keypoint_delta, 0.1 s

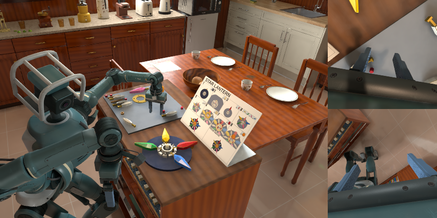R -133 632 529, 0 100 0, -1 0 -100, 110. L -24 833 1235, 0 100 -1, -95 0 30, 52. Base. Camera 911, 1 55 83, 100 -2 0

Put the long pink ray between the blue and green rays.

R500500500 L484499548502501507497501493 B500500500
